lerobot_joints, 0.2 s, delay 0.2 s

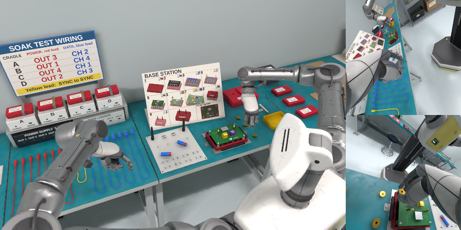R joints 86 75 -90 94 135 -95 -118, 532 -390 101, 0 0 -100, -86 51 0, 14, tips 16 34 133, 26 65 135, 7 64 134, -12 47 60. L joints 114 91 -103 118 134 -63 -49, 512 321 231, 0 14 -99, -6 99 14, 0, tips 27 -85 102, 31 -119 131, 6 -44 70, -11 -41 63. Torso joints 626. Base. Camera -113 455 998, 65 -40 -65, -54 -84 -1
{"right_j1.pos": 86.0, "right_j2.pos": 75.5, "right_j3.pos": -89.9, "right_j4.pos": 93.9, "right_j5.pos": 134.6, "right_j6.pos": -94.6, "right_j7.pos": -118.3, "right_grip.pos": 13, "right_thumb_x.pos": 16.0, "right_thumb_y.pos": 34.4, "right_thumb_z.pos": 133.3, "right_index_x.pos": 25.9, "right_index_y.pos": 64.6, "right_index_z.pos": 135.2, "right_middle_x.pos": 6.8, "right_middle_y.pos": 64.5, "right_middle_z.pos": 134.4, "right_ring_x.pos": -11.5, "right_ring_y.pos": 46.9, "right_ring_z.pos": 60.2, "left_j1.pos": 114.2, "left_j2.pos": 91.1, "left_j3.pos": -103.2, "left_j4.pos": 117.5, "left_j5.pos": 133.9, "left_j6.pos": -63.2, "left_j7.pos": -49.2, "left_grip.pos": 0, "left_thumb_x.pos": 27.2, "left_thumb_y.pos": -85.3, "left_thumb_z.pos": 102.3, "left_index_x.pos": 31.2, "left_index_y.pos": -118.8, "left_index_z.pos": 130.9, "left_middle_x.pos": 5.6, "left_middle_y.pos": -43.6, "left_middle_z.pos": 70.3, "left_ring_x.pos": -10.6, "left_ring_y.pos": -41.1, "left_ring_z.pos": 63.3, "t1.pos": 625.7, "forward.pos": 0.0, "left.pos": 0.0, "turn_left.pos": 0.0}

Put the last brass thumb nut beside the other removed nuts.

{"right_j1.pos": 83.6, "right_j2.pos": 86.0, "right_j3.pos": -91.3, "right_j4.pos": 92.8, "right_j5.pos": 141.7, "right_j6.pos": -74.7, "right_j7.pos": -92.8, "right_grip.pos": 0, "right_thumb_x.pos": 14.0, "right_thumb_y.pos": 44.5, "right_thumb_z.pos": 130.6, "right_index_x.pos": 24.9, "right_index_y.pos": 60.5, "right_index_z.pos": 133.2, "right_middle_x.pos": 6.7, "right_middle_y.pos": 57.5, "right_middle_z.pos": 131.4, "right_ring_x.pos": -11.0, "right_ring_y.pos": 46.2, "right_ring_z.pos": 60.3, "left_j1.pos": 114.2, "left_j2.pos": 91.1, "left_j3.pos": -103.3, "left_j4.pos": 117.5, "left_j5.pos": 133.9, "left_j6.pos": -63.2, "left_j7.pos": -49.2, "left_grip.pos": 0, "left_thumb_x.pos": 27.3, "left_thumb_y.pos": -85.5, "left_thumb_z.pos": 102.6, "left_index_x.pos": 31.2, "left_index_y.pos": -119.0, "left_index_z.pos": 130.9, "left_middle_x.pos": 6.3, "left_middle_y.pos": -43.3, "left_middle_z.pos": 69.6, "left_ring_x.pos": -10.5, "left_ring_y.pos": -40.2, "left_ring_z.pos": 64.1, "t1.pos": 625.6, "forward.pos": 0.0, "left.pos": 0.0, "turn_left.pos": 0.0}
